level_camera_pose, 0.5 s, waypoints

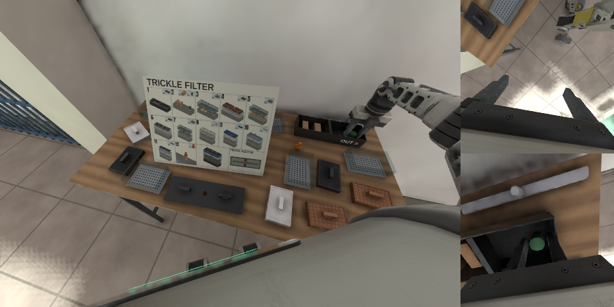R 519 478 448, 1 100 0, 96 0 -28, 38. L -433 228 40, 0 100 0, 26 0 -97, 110. Base. Head -15 54. Camera 510, 0 81 59, 100 0 0
R630619362501600500596500472038 L392557260500600500526500403110 B500500500 E500500

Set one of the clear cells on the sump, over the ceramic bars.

R630613362500600500596500473038
